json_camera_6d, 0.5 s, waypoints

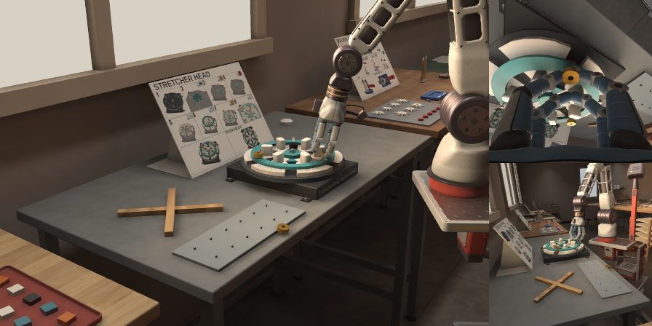R 210 -35 1518, -22 91 36, -10 34 -93, 21, tips 19 -18 146, 18 19 146, -18 5 141, -18 -5 141. Base. Camera 584, -2 -94 -34
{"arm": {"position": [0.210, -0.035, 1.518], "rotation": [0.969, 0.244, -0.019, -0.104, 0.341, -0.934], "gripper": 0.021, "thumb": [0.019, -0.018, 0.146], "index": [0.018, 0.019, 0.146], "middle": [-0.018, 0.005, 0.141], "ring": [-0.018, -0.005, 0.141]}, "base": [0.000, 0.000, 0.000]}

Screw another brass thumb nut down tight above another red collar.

{"arm": {"position": [0.214, -0.038, 1.528], "rotation": [0.668, 0.458, -0.586, -0.728, 0.244, -0.641], "gripper": 0.006, "thumb": [0.019, 0.006, 0.134], "index": [0.018, -0.017, 0.127], "middle": [-0.018, -0.014, 0.130], "ring": [-0.018, 0.014, 0.130]}, "base": [0.000, 0.000, 0.000]}
